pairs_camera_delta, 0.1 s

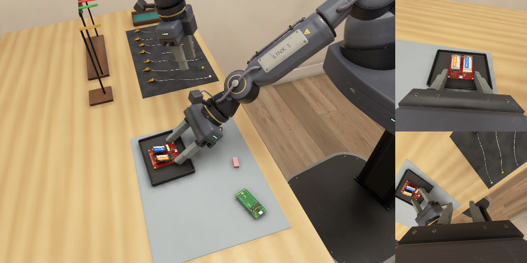R -27 -186 774, 23 68 70, 35 -73 59, 40. L -55 43 756, -70 65 30, -35 -68 65, 63. Camera 603, -6 -68 -73

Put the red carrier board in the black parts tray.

R: position x=+0 y=+0 z=+0 rotation rx=+0.0 ry=+0.0 rz=+0.1 | L: position x=+0 y=+1 z=+1 rotation rx=+0.0 ry=+0.1 rz=-0.1 grip=+11
